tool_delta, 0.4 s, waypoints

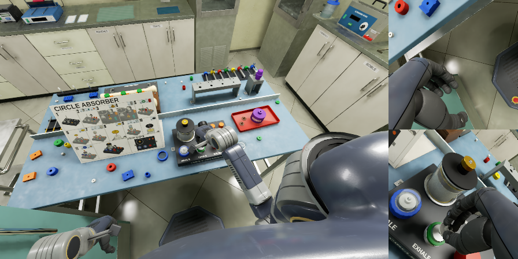R 34 626 339, 0 100 0, -43 0 90, 4, tips 16 37 124, 24 57 125, 6 56 125, -10 42 59, -22 40 54. L -279 644 -30, 15 88 -44, 28 -47 -84, 40, tips 15 -19 124, 21 -75 125, 4 -74 126, -12 -75 122, -27 -77 109. Base. Head -18 56. Camera 738, 0 83 55, 100 0 0

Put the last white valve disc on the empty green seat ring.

R500500504500500500496t500505499i499497499m500498499r500499500l501500501 L500500500500500500501t500501500i500501500m500500500r500500500l500500500 B500500500
